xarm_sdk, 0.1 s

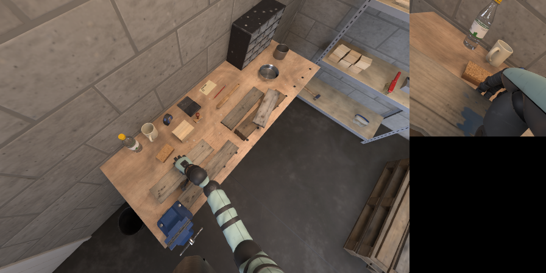R 428 -57 76, 2 4 -100, 100 -1 2, 95, tips 15 -11 123, 25 100 125, 5 100 125, -16 100 122, -38 94 107. Base. Camera 238 -41 953, 25 -26 -93, -73 -68 0
arm.set_servo_cartesian([427.8, -56.9, 76.1, 178.6, -2.4, 89.3])
arm.set_gripper_position(846)
arm.move_thumb(14.7, -10.8, 123.2)
arm.move_index(25.3, 99.6, 125.5)
arm.move_middle(5.0, 99.8, 125.1)
arm.move_ring(-15.5, 99.9, 121.7)
arm.move_little(-38.0, 94.1, 106.8)
base.move(0.0, 0.0, 0.0)

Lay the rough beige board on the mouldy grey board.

arm.set_servo_cartesian([429.0, -56.6, 88.0, 178.7, -2.5, 89.3])
arm.set_gripper_position(718)
arm.move_thumb(15.9, 19.8, 126.6)
arm.move_index(24.4, 82.8, 127.7)
arm.move_middle(5.0, 91.7, 125.3)
arm.move_ring(-15.4, 95.9, 122.5)
arm.move_little(-37.7, 94.2, 106.7)
